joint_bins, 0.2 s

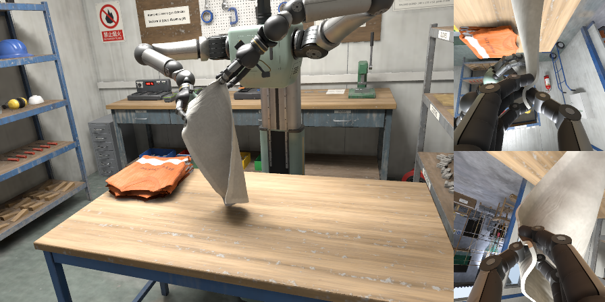R joints 92 57 -105 128 -19 -33 -10, 589 -76 1151, 71 51 -49, -69 65 -32, 0, tips 0 -6 145, 23 -5 143, 0 11 149, -23 -4 145. L joints 129 51 -119 115 -29 21 -1, 565 64 1285, 29 -70 -65, 96 23 17, 0, tips 0 4 142, 23 -3 144, 0 -13 147, -23 -1 144. Torso joints 848. Base. Camera 1579 657 1449, -81 -48 -33, -49 87 -8

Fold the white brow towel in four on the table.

143 126 132 128 97 138 141 0 128 128 128 128 128 128 128 128 128 128 128 128 134 126 127 129 120 125 126 0 128 128 128 128 128 128 128 128 128 128 128 128 128 128 128 128
